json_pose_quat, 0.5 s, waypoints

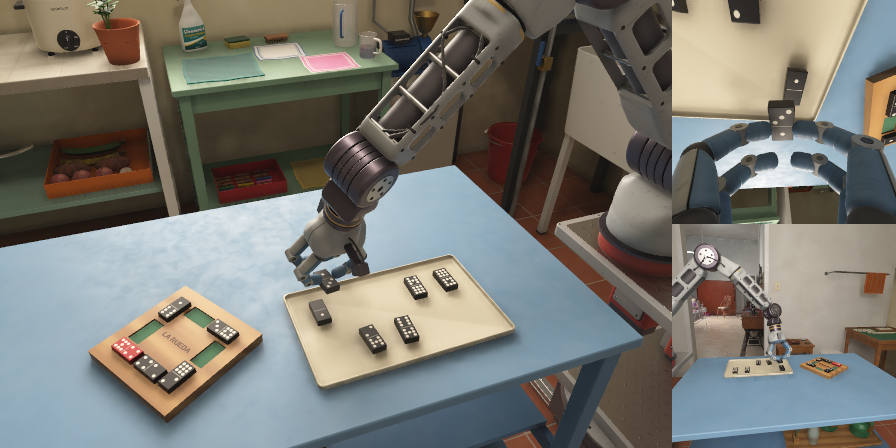R 910 -94 70, 14 -34 -93, 98 19 8, 19, tips 18 -19 131, 18 16 131, -18 14 130, -18 -14 130. Base. Camera 1101 560 644, -26 -78 -57, -95 32 -1
{"arm": {"position": [0.910, -0.094, 0.070], "rotation": [0.168, 0.632, 0.751, -0.087], "gripper": 0.019, "thumb": [0.018, -0.019, 0.131], "index": [0.018, 0.016, 0.131], "middle": [-0.018, 0.014, 0.130], "ring": [-0.018, -0.014, 0.130]}, "base": [0.000, 0.000, 0.000]}

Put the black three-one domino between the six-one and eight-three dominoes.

{"arm": {"position": [1.095, -0.116, 0.067], "rotation": [0.180, 0.488, 0.849, -0.093], "gripper": 0.017, "thumb": [0.018, -0.018, 0.130], "index": [0.018, 0.015, 0.131]}}
